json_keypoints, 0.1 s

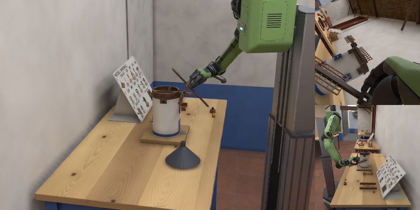R 236 -494 989, 76 16 -63, 35 71 61, 19, tips 15 30 124, 24 64 125, 6 64 125, -10 43 55. Base. Camera 655 1597 1643, -11 -94 -34, -99 12 0
{"arm": {"points": [144.3, -512.7, 1064.5, 229.0, -507.4, 977.5, 242.8, -479.9, 1001.2], "thumb": [14.7, 29.9, 124.3], "index": [23.6, 63.7, 125.3], "middle": [5.8, 63.9, 124.7], "ring": [-9.8, 43.4, 55.2]}, "base": [0.0, 0.0, 0.000]}

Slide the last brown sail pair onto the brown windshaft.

{"arm": {"points": [122.9, -479.6, 1047.2, 218.9, -473.4, 974.5, 225.1, -454.7, 988.4], "thumb": [16.4, 47.2, 119.3], "index": [22.4, 55.0, 123.0], "middle": [5.5, 55.4, 121.2]}}
